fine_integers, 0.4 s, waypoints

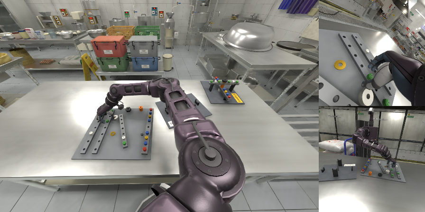R 572 -185 49, 2 7 -100, 47 88 7, 36, tips 13 9 105, 20 57 105, 5 58 105, -9 34 56, -18 33 50. Base. Head -52 44. Camera 102 -67 535, 44 -57 -70, -79 -61 0
57250,-18549,4912,7656,30368,1086,3584,1284,922,10487,1953,5740,10519,538,5791,10544,-882,3368,5570,-1820,3259,5024,0,0,0,-9091,7695

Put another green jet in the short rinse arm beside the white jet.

58846,-18850,3362,7743,30351,730,663,1342,2882,10182,1903,5191,10369,488,5192,10294,-884,3369,5474,-1803,3266,4963,3,-8,-2,-9087,7695
